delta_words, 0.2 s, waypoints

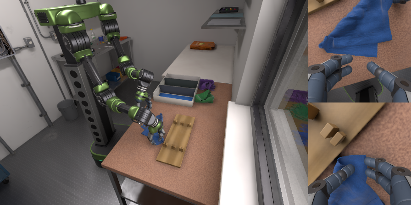R -33 752 679, -2 100 -1, -89 -2 -45, 17, tips 0 -17 145, 12 17 146, -12 17 146. L -102 651 855, 13 99 -5, -74 6 -67, 26, tips 0 22 146, 12 -21 146, -12 -21 147. Base. Camera 768, -4 57 82, 100 6 0

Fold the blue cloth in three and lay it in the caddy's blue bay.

R left 1 down 3 tipaway 0 close 7t500502501i500495500m500495500 L right 0 close 1t500500500i500501500m500500500 B500500500
